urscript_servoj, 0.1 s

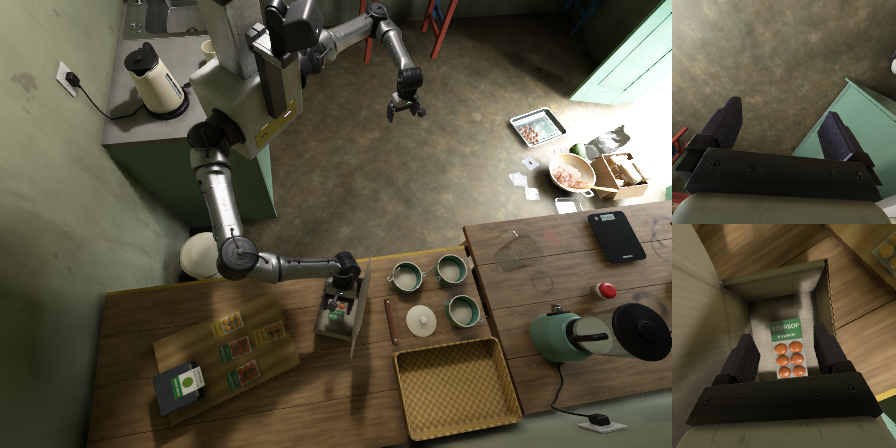R joints 88 39 -111 84 57 -84 -61, 630 -345 98, 26 -54 -80, -90 -43 0, 67. L joints 27 84 -30 126 -98 88 6, 375 425 167, 6 -1 -100, -53 -85 -2, 94. Torso joints 321. Base. Camera 679 -490 1192, -20 32 -93, 80 60 4
servoj([1.5397, 0.6733, -1.9343, 1.4649, 0.9895, -1.4580, -1.0697]) # right
rq_move(72) # right
servoj([0.4674, 1.4596, -0.5271, 2.1913, -1.7150, 1.5288, 0.1097]) # left
rq_move(0) # left
set_torso([0.321])
set_base([0.000, 0.000, 0.0000])

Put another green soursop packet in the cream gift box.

servoj([1.6020, 0.7219, -1.9421, 1.5111, 1.0415, -1.5127, -1.0588]) # right
rq_move(56) # right
servoj([0.4700, 1.4612, -0.5252, 2.1923, -1.7115, 1.5322, 0.1098]) # left
set_torso([0.319])
set_base([0.000, 0.000, -0.0003])
